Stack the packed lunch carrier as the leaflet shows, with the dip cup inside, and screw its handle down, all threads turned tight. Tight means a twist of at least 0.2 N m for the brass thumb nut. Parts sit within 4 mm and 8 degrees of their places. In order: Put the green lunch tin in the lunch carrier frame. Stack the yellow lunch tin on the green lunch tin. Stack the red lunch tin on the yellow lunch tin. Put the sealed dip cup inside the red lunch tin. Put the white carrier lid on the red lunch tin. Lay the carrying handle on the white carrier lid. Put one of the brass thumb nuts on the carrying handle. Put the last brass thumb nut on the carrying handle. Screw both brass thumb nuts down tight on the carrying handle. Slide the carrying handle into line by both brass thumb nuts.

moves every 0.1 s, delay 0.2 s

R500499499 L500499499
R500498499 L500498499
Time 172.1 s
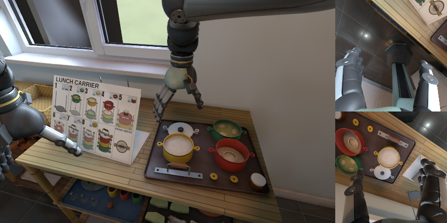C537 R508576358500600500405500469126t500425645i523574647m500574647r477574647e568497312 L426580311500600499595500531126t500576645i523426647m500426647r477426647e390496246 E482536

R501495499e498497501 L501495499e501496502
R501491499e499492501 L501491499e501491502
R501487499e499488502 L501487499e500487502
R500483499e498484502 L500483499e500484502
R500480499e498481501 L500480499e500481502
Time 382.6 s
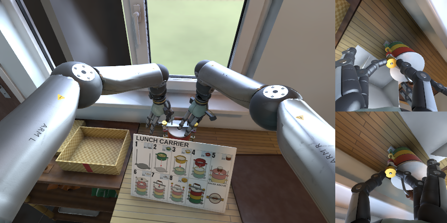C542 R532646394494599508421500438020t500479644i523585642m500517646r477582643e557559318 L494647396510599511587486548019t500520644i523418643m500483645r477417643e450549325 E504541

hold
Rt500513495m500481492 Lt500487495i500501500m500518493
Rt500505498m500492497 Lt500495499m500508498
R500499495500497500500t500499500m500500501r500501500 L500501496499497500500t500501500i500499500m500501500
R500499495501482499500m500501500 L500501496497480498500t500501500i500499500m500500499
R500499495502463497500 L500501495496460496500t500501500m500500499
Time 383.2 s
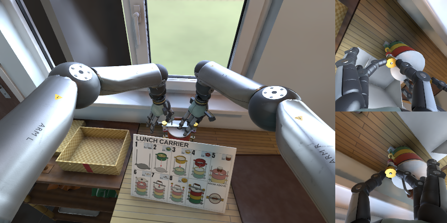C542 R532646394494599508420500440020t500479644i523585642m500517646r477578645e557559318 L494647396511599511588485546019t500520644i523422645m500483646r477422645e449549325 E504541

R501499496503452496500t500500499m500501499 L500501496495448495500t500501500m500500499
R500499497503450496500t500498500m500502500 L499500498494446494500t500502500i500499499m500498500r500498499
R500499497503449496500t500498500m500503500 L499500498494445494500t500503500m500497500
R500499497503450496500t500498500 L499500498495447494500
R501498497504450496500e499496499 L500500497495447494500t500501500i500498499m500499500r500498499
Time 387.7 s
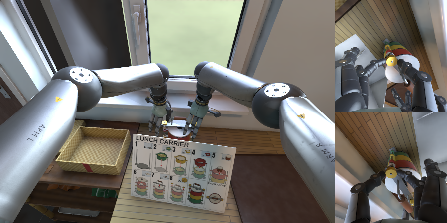C542 R533646394494599508463505407025t500478644i523580645m500520647r477581644e558557318 L494647395510599511560485578025t500523645i523423645m500481647r477423645e449552325 E504541

R500499498504447495500e498496501 L499499497496451494500
R501499497503463497500i500503498m500502500r500503498 L498499497495451495500i500496498r500496498
R500499497501486499500i500512493m500502500r500511493 L499499498495453495500t500500499i500487493r500489494
Ri500514492r500513492 L501499498497468496500t500499500i500486492m500499500r500482490
R500500498500500500500i500513491r500513491 L500499497499487499500i500483489r500484490
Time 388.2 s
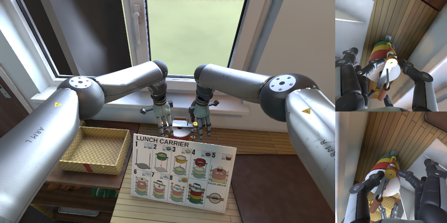C542 R533646394494599508544510411030t500475644i523580644m500523647r477581644e561552318 L494647395510599511480491598032t500527645i523421644m500477646r477420644e449558325 E504541

Rt500500501i500511492r500512491 L499499497i500488491r500489492
Ri500509493r500509493 Li500491494r500495495
Rr500507495 L499499498r500496497
Ri500503497 Li500497498
hold
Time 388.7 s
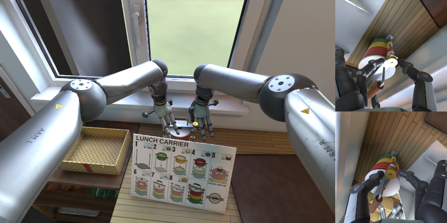C542 R533646394494599508546510412031t500475645i523601631m500524647r477600631e560552318 L494647395509599511452494588032t500526645i523399630m500477647r477404635e450559325 E504541

Lr500496496
R500499497t500502500m500499500 Lt500499500m500501500r500496496
R500500497500499500500t500505500m500495500 L500500497500499500500t500495500m500504500
R500500497500498500500t500506500 L500502498500498500500m500505500
R500501496t500506500m500495500 Lt500495500m500505500
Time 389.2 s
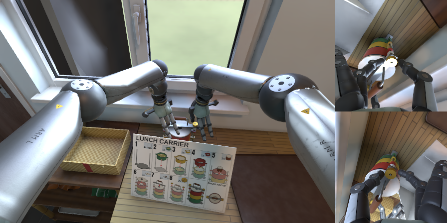C542 R533646394494599508546510412030t500475645i523599632m500523647r477602629e560552318 L494647395509599511452494588031t500525645i523397629m500477647r477401633e450559325 E504541

Rt500500499m500495500 Lt500495500m500505500
R501500497500501500500t500505498m500495498 L500499497500501500500t500497499m500504499r500496497
Rt500516494i500501499m500479491r500498502 Lt500486494i500503502m500521491r500499499
Rt500527488i500498501m500466481r500494505 Lt500476489i500506505m500535481r500502502
R500499497t500531485i500495504m500461476r500494505 Lt500471485i500506505m500540475r500506505
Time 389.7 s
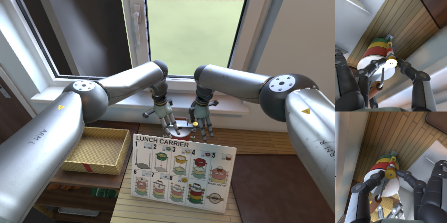C542 R533647394494599508547510412023t500477645i523599633m500518647r477602629e560552318 L495648396509599511452495587023t500521645i523397629m500481647r477400631e451560325 E504541

R501499497500501500500i500495504r500494505 L499499497500501500500t500472486i500506505m500539476r500506505
Ri500496503m500462478r500494505 Li500506505r500506505
Rr500494505 Li500507505r500506504
Ri500498501r500494504 Li500507505r500505503
Lr500504503
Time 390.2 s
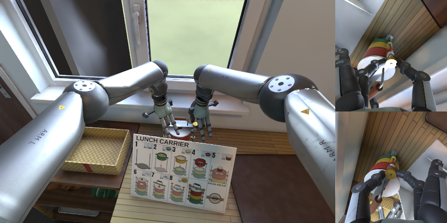C542 R533647394494599508546510412020t500479645i523591638m500517645r477594636e560552317 L495648396509599511453495588019t500520644i523406636m500483646r477407637e451560325 E504541

R501498497500509501500i500499501r500497502 L500498496502509501500i500505503r500506503
R501498497499520502500i500496502r500495503 L500498496503520502500
R501499497499518501500 L499498497502517502500i500502501r500502501
Li500502501m500539477r500504502
Ri500496502r500498501 L500498497500502500500i500503501r500505502
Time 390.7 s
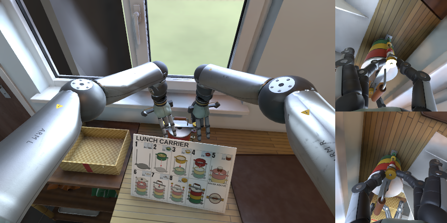C542 R533647394494599508530509405020t500480645i523587641m500517645r477587641e560553317 L494648395510599511469492595019t500520644i523414642m500483645r477416642e450559325 E504541

Ri500496502r500498501
Li500503501r500504502
Ri500496502r500498501 Li500504502r500503501
hold
hold
Ri500498501r500498501
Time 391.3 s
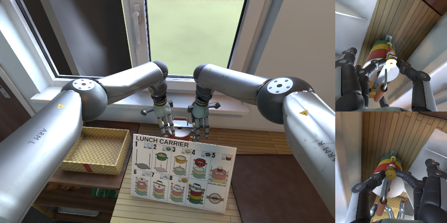C542 R533647394494600508527509404020t500480645i523581644m500517645r477583643e560553317 L494648395510599510472493596019t500520644i523419644m500483646r477421645e451559325 E504541

hold
hold
R501498497500511501500 L500497496503519503500
R501498496499520502500 L500497496504535504500
R501499497500515502500 L499498497503526503500
L500498497502510501500
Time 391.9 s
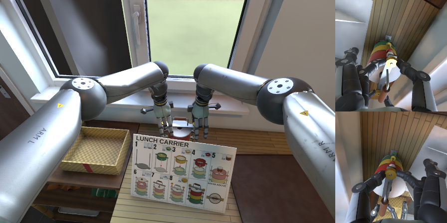C542 R533647393494600508516509402020t500480644i523579645m500517645r477581644e560554317 L495648395509599511490490599019t500520644i523421645m500483645r477423645e450558325 E504541

hold
hold
R500498497
hold
R500499497500503500500 L499498497501503501500
R500499497499519502500 L499498497503519502500
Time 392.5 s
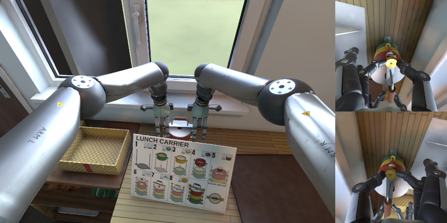C542 R533647394494599508508509401019t500480644i523579645m500517645r477581644e561555317 L495648395510599511506489599019t500520644i523421645m500483645r477423645e450557325 E504541

R500498496498534503500 L500498497504533504500
R501499496499526502500 L500497497503526503500
hold
R501498496500501500500
hold
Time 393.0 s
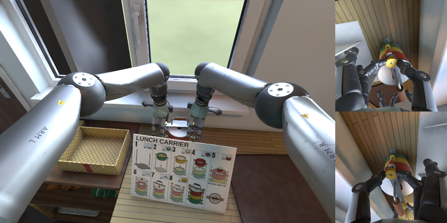C542 R533647394494599508474506404019t500480644i523579645m500517645r477581644e560557317 L494648395509599510539487591019t500520645i523421645m500483645r477423645e451555325 E504541

hold
hold
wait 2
R501498495
hold
hold
